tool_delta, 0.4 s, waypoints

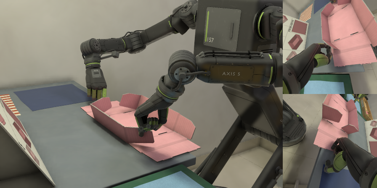R -157 434 1231, -6 99 14, 37 15 -92, 28, tips 16 17 107, 16 77 108, 6 44 75, -10 40 66, -21 39 59. L 53 376 786, 14 99 -10, 80 -17 -58, 0, tips 33 -78 94, 29 -109 121, 5 -40 64, -10 -37 58, -22 -38 55. Base. Camera 438, 1 31 95, 100 -3 0

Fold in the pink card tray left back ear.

R501501506501500500504t500500500i498507503m500500500r500500500l500500499 L519485488500500500500t500499500i501499500m500500500r500500500l501500500 B500500500
